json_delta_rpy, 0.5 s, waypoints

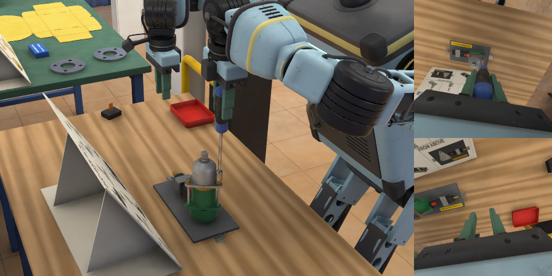R 433 -274 211, 0 0 -100, -1 -100 0, 30. L 428 35 307, 0 -2 -100, 5 100 -2, 29. Base. Camera 925 925 849, -39 -76 -51, -89 45 2

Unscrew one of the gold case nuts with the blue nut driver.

{"right": {"position": {"x": 0.7, "y": -0.1, "z": 0.1}}, "left": {"position": {"x": 3.1, "y": -0.5, "z": -4.8}, "rotation": {"roll": -0.1, "pitch": 0.4, "yaw": 65.4}, "grip": 0.00}}
